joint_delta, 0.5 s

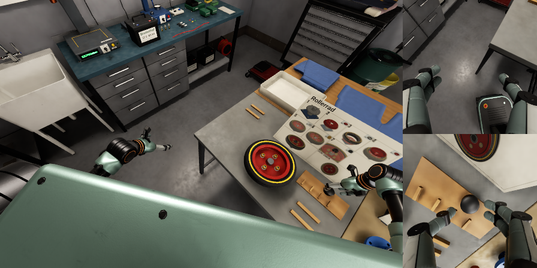R joints 2 46 68 47 -77 70, 396 -572 54, 0 0 -100, 8 -100 0, 52, tips 0 -35 145, 12 34 146, -12 34 146. L joints -31 35 127 22 -53 103, 403 299 151, 60 -11 -79, -18 -98 0, 107, tips 0 63 145, 12 -61 147, -12 -62 147. Torso joints 931. Base. Camera 118 15 797, 50 12 -86, 23 -97 0

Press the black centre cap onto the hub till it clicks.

R506487482488510491501t500500500i500500500m500501500 L500500500500500500499t500500500i500500500m500500500 B500500500
